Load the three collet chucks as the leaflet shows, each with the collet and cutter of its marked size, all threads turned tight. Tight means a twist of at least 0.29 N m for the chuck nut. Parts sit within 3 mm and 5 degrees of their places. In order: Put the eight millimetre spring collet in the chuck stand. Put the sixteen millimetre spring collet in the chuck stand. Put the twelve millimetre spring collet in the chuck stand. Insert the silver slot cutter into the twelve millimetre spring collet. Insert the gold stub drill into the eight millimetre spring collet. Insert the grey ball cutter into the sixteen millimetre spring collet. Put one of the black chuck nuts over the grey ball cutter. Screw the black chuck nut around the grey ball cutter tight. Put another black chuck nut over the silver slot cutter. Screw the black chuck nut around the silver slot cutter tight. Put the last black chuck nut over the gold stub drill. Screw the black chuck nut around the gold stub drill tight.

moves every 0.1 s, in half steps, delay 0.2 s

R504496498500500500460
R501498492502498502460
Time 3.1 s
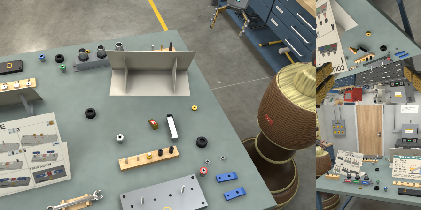C550 R586712545463565433589502454132e672608528

R499502480504492504460
R495508454508484505500
R489516429513474509500
R486522405517464513460
R485526393521458517460
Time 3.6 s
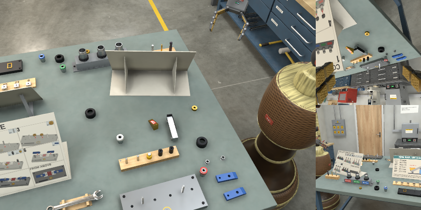C550 R585713539467566433592506461125e672608527

R485526389523454520460
R483526389526450524460
R483526389526448526461
R483526389526448526500
R483526389524446528500
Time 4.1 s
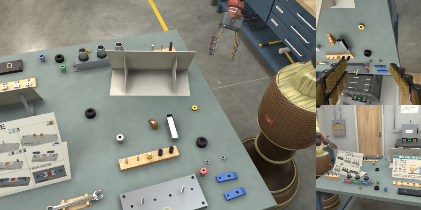C550 R580721512482575437597526502081e670608518

R483526389524446530500
R481528389524444530500
R481528389524444530500
R481528389522444531500
R481528389522444533500
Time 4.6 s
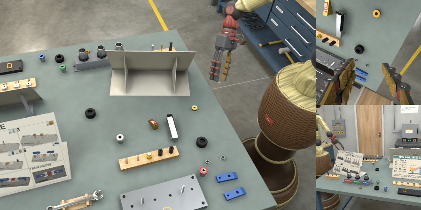C550 R575730481491586449571542557056e666609507

R481528389522444533500
R481530389522444531500
R481528389522444531500
R479530391520446529500
R479530391520446529500
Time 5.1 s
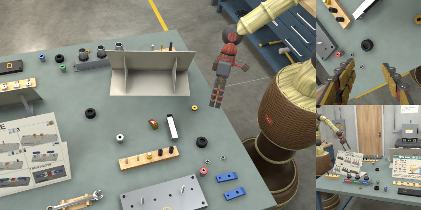C550 R570737456490592461528540587056e661611499

R479534393520448527500
R479534391518450527500
R479536393518452525500
R479538395518456523500
R479540397515458521500
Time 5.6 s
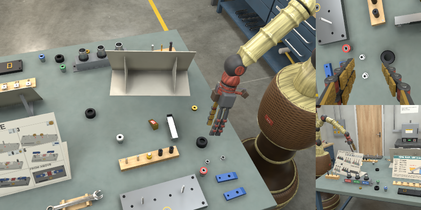C550 R565746428484595473478524595056e652616485

R479540403513462519500
R482540417511468517500
R486538435509476513500
R491536453505482510500
R494530472503488508500
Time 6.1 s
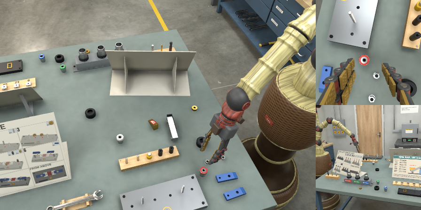C550 R560757404477595479445505584056e644625469

R497522490502494506500
R498510498500496504500
hold
hold
hold
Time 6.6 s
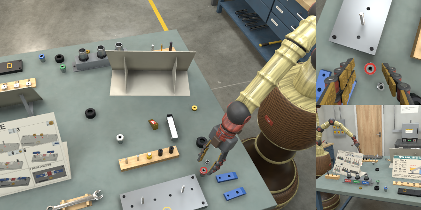C550 R559764398474595480439500579056e641631462

hold
hold
R502494504
R502494506
R502494506
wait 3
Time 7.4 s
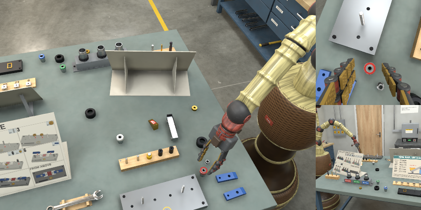C550 R559764398474594480438500579056e641631463

R502504504500500500490
R502516506
R505534508
R503544508
R502544506
R500534504
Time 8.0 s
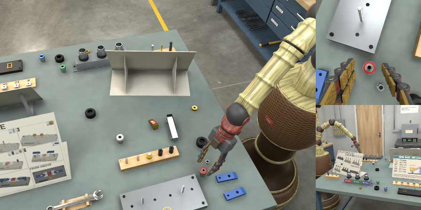C550 R559769399474595480438500579053e639632462

R502522504
R502512504
hold
hold
R502496502500500500475
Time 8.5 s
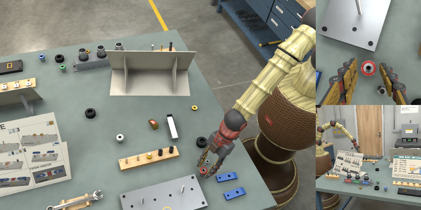C550 R559776399474595480438500579046e637636460

hold
hold
hold
R500496504
hold
hold
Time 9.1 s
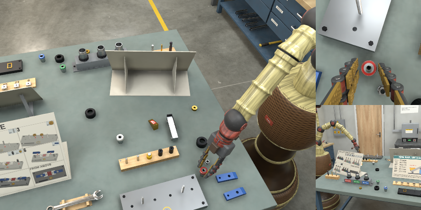C550 R559776399474595480438500579033e636636460

hold
hold
hold
hold
hold
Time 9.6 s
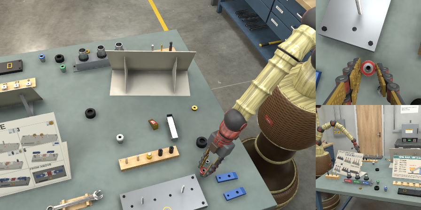C550 R559776399474595480438500579031e636636460

R502482502
R502468502
R500452502
R502448504
R502462504
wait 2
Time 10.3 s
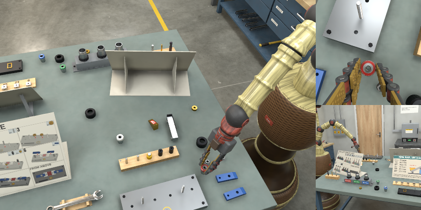C550 R559769399474595480438500579031e639633462

hold
hold
R505484508
R509470517500502500500
R522452537500504500500
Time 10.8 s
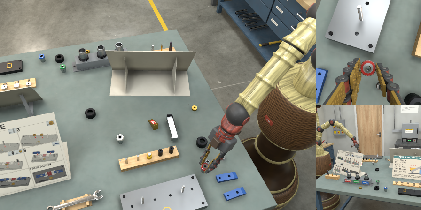C550 R559768399474595480438500579031e640632463

R536442558500504500500
R545434575500506500500
R550430585500506500500
R552430587500508500500
R552434587502508498500
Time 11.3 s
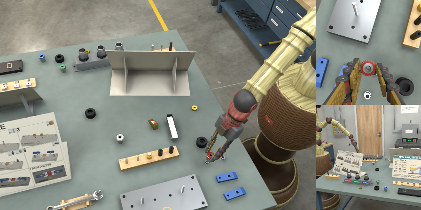C550 R566757409473594481441500581031e649623471

R552436587502510498500
R550436587502510498500
R547442579502510500500
R541448567502508498500
R529464550502506498500
